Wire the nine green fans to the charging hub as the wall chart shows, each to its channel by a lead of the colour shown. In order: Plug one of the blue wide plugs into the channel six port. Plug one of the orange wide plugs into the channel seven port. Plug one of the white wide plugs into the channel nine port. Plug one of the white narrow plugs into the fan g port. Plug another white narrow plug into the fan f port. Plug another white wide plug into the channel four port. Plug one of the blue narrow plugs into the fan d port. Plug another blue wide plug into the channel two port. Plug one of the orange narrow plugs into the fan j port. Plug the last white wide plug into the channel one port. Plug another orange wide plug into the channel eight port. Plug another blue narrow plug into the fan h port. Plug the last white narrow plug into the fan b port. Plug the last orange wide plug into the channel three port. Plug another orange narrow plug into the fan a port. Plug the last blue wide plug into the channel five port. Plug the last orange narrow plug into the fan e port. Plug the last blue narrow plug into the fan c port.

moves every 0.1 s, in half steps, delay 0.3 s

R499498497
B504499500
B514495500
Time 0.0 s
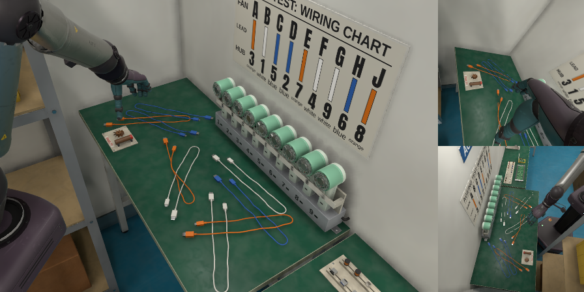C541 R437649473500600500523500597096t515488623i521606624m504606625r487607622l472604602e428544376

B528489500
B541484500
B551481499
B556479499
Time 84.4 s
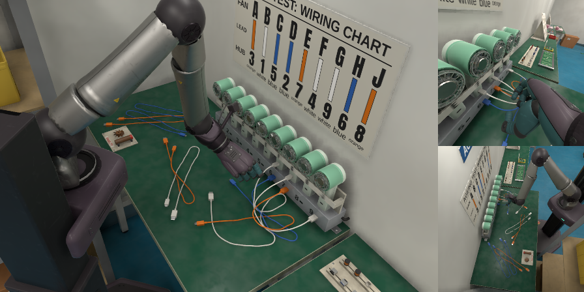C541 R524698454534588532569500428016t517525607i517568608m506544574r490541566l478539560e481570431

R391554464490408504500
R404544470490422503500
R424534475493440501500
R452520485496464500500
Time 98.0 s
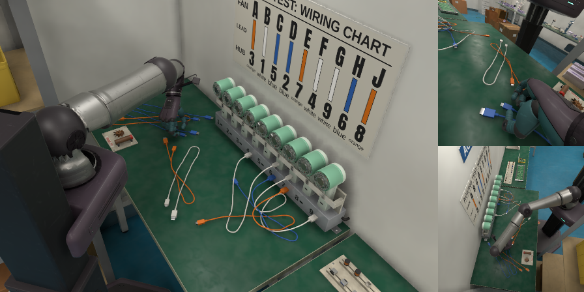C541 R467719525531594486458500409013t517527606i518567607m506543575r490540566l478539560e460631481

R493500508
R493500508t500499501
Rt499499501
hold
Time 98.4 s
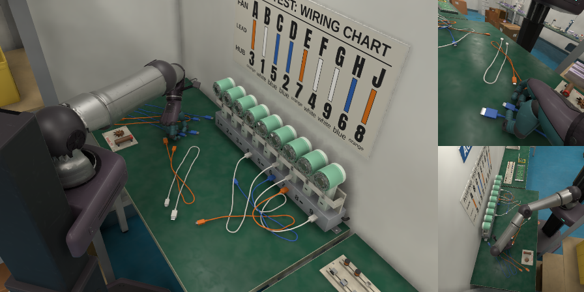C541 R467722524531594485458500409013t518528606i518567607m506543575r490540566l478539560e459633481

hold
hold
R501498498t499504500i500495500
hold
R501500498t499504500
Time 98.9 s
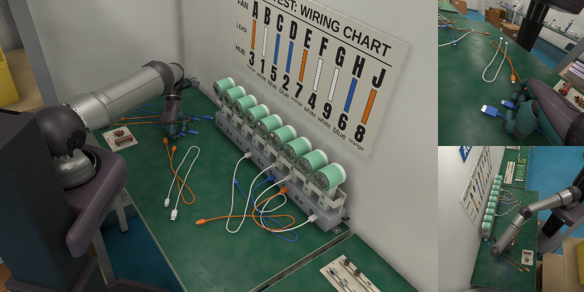C541 R467722526531594485458500409013t518527606i518567607m506543575r490540566l478539560e457634482

Rt500503500i501495500
Ri501495500
Rt500503500
Rt500503500i500495500
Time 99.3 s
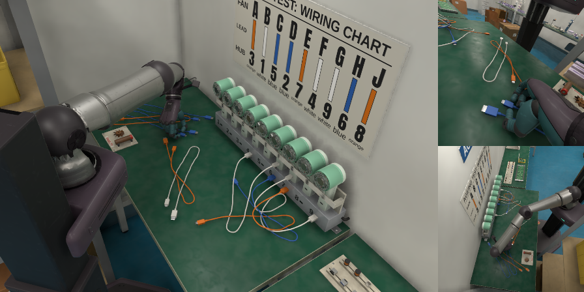C541 R467722526531594485458500409008t518530607i518563608m506543575r490540566l478539560e457634482

Rt499504499i500495500
Rt500502499i500497499
Rt501510495i502491495m500500497r500501498l501500498
Rt501517491i503485490r500500497
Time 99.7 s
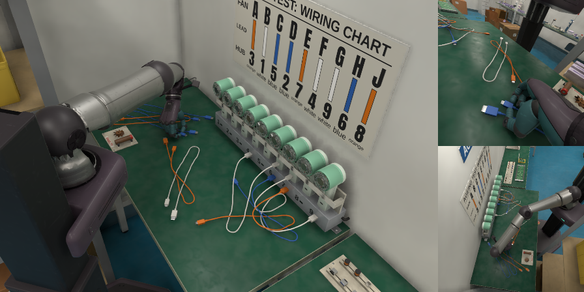C541 R467722526531594485458500409004t518532607i518558608m506543575r490540566l478539560e457634482

Rt502519490i504483489m500500497r500500497l501500497
Rm500500497r500500497
Rm500500497r500500497l501500497
Rt502519489m500500497r500500497
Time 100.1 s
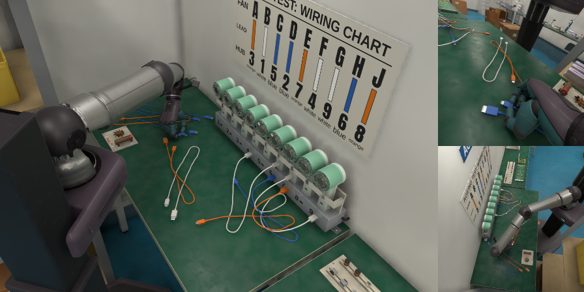C541 R467722526531594485458500409002t518533606i519557608m506543572r490540564l479539558e457634482

R501494498m500500497r500500497l500500498
R501480498m500500497r500500497l500500498
R502458494
R506434491501498498500t501515492i503486491m500500497r500501498l500501498
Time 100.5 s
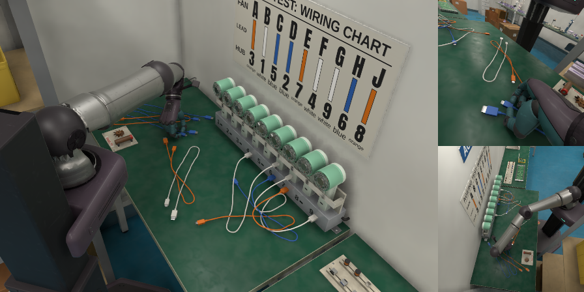C541 R467722526531594485458500409002t518533607i518557608m506543568r490540560l479539555e457634482

R519424475501488498500t500510495i502490494m500500497r500501498l500501498
R539426451500472496500t500509496i502491495
R558436426499458493500m500501498r499501499l500501499
R570446408497448490500l500501499
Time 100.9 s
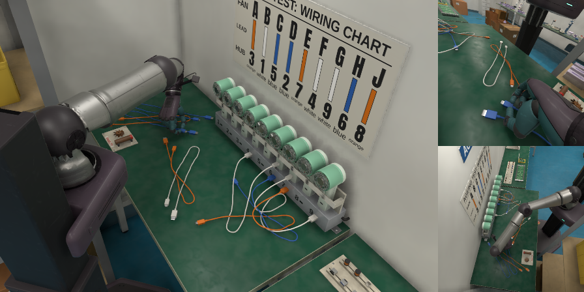C541 R467715525531594486459500409002t518533607i518557609m506544565r491540558l479540553e460630481

R576460399497444490500t501510495i502490494r499502499
R578474393497440490500t501512494i502488493m500501500
R579484390497440490500t501511495i501489494e555422423
R579492390500438489500t501512494i500488493e550428419
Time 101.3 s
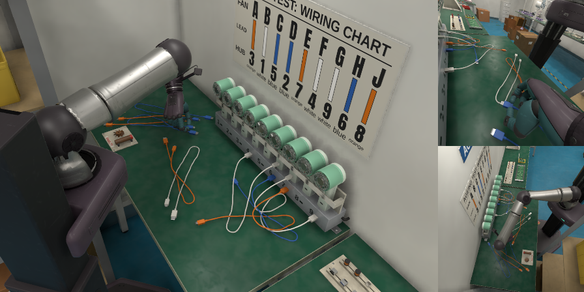C541 R476705514538592494481501402002t518534607i519557609m506544562r490541556l478541551e471614474

R581496391500440489500t502514493i501487492
R584496394502440490500t502513493
R587496404502442490500t502514492
R592496423504448491500t502516491i503485490
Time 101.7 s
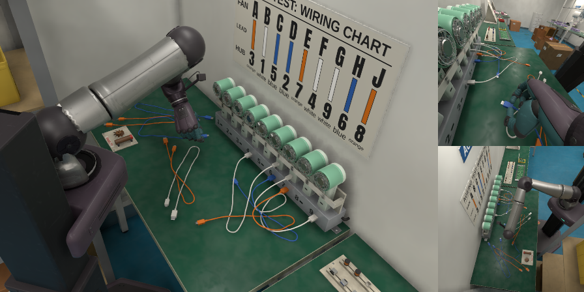C541 R490702497543590507515501401003t517534607i518557609m506545563r490543556l478541551e480600461

R589500452503460493500t503517490i503484489
R585502483502472496500t503519489i504482487
R572504508e516504476
R561502520t502515492i503486491
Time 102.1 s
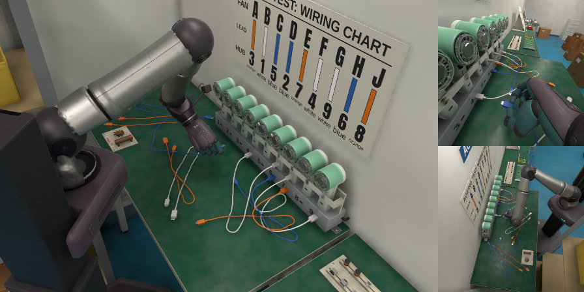C541 R504702483543587522546500411003t517534607i518557609m506545563r490543556l478541551e485589448

R543502522t501510495i502490494m500500499r500501499l500501499
R524500514t501509495i502491494
Rr500501500
hold
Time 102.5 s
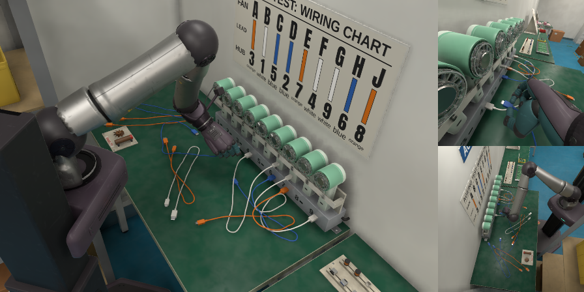C541 R516703484542587527554500416003t518534607i518557609m506545563r490543556l478541551e488588443

hold
hold
R512500507499498497500
R526500515
R538502522497496497500
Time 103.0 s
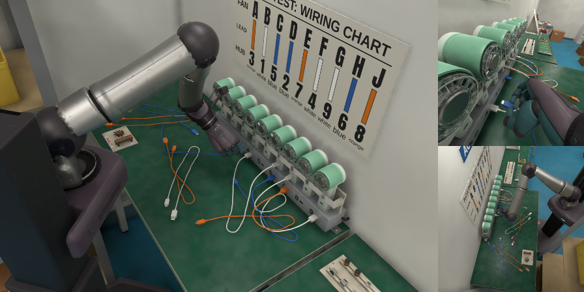C541 R518703486542587527554500416003t518533607i519557609m506545562r490544556l478542550e488589443

R542502524497498497500
R537500521497498497500
R528500516
R518498509
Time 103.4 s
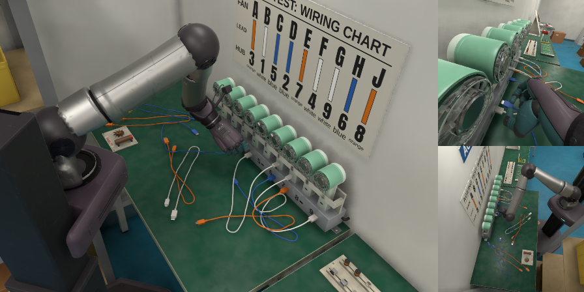C541 R523703488543587526555498416003t518533607i519557609m506545562r490544556l478542550e488591444

R510498506
R506496502500504500500
R503494503500506500500
R503492503500510500500t501511495i502489494m500500501l501499501
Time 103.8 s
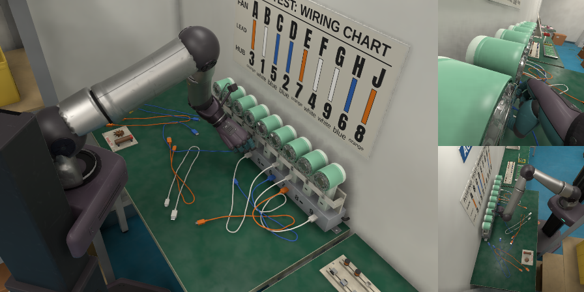C541 R527704491543586525555497417003t518533607i519557609m506545562r490544556l478542550e489593445

R503490503502512501500t501513494i502487493
R504490502502512501500t502515492i503486491
R506490502502510501500t502516491i502484489
R503492503t504517491i500482488
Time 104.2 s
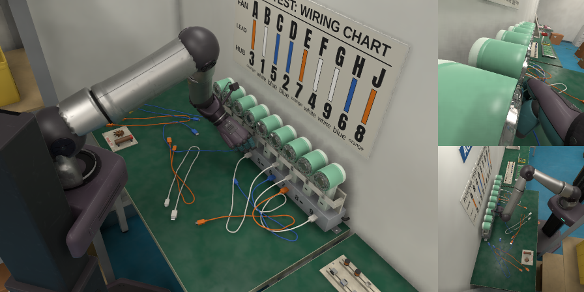C541 R528703491544587524552497415003t518534607i518557609m506545562r490544556l478542550e488593446

R501494503500504500500t504518490i502481487
Rt505518490
hold
hold
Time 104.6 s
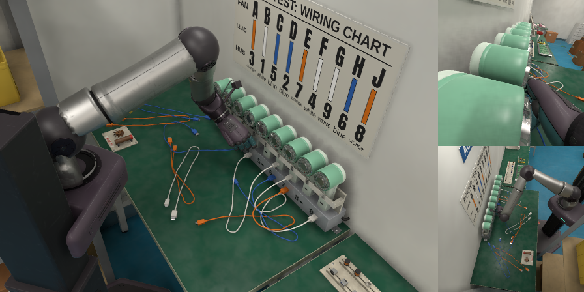C541 R528702491545587522547498412002t515534607i519557609m506545563r490544556l478541551e488593446

R504498502
R506498502
R507498505
R509498506
R510498508
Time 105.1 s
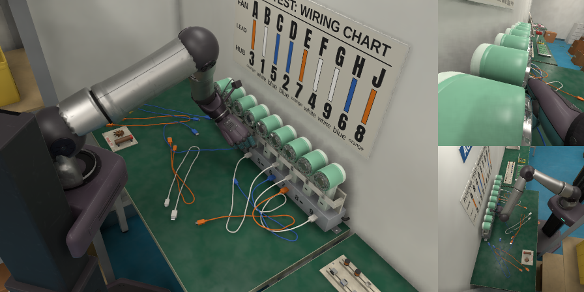C541 R528702491545587521547497412002t515534607i519557609m506545563r490544556l478541551e488593446

R510498508
R511498509
R511498509t507518490
hold
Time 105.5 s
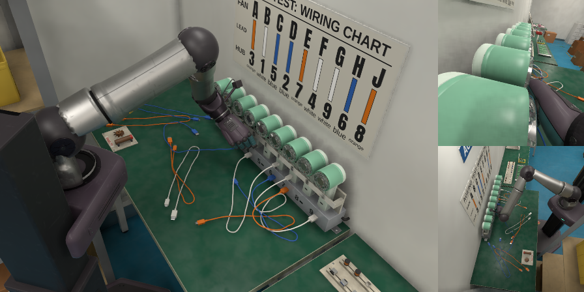C541 R529702492545587521547497412002t515534606i519557609m506545563r490544556l478541551e488594446

hold
hold
hold
hold
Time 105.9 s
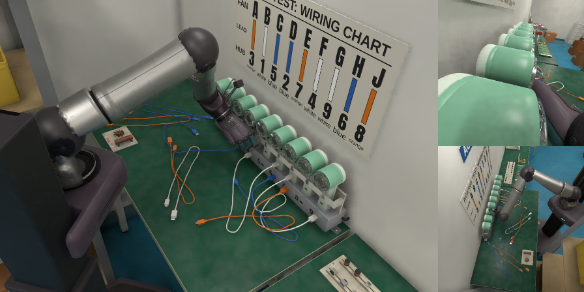C541 R530702492545587521547497412002t516534607i519557609m506545563r490544556l478541551e488594447

R500498500
R499498497
R496498498
hold
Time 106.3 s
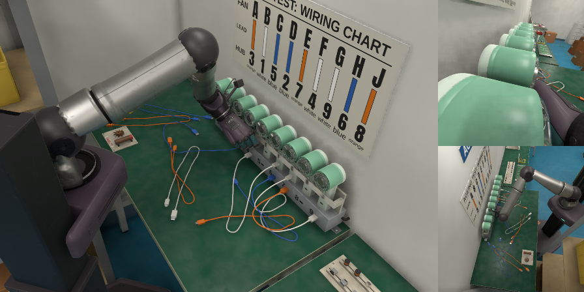C541 R530702493545587521547497412002t518534607i519557609m506545563r490544556l478541551e488594447

R497498501
Rt503517490i503484488
Rt502512494i502488492m500500499l500501500
Rt502513493
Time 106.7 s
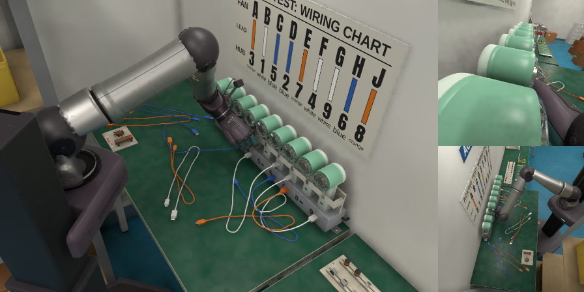C541 R530702493545587521547497412002t519534607i519557609m506545563r490544556l478541551e488594447

Rt501512494
Rt501509495i502491494
R499500497m500500501
R502500494
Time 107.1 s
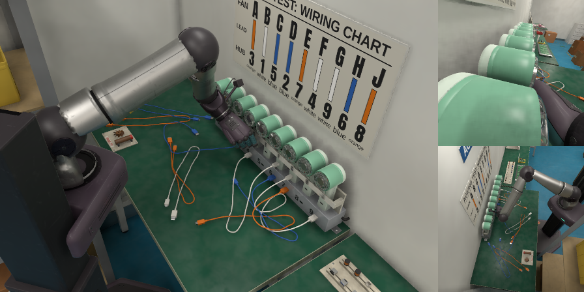C541 R530701493545587521547497412003t520534607i518557609m506545562r490544556l478542551e488594447

R503498493
hold
Rt501511495i502491494
Rt501512494i502489493
Rt502514493i503487492
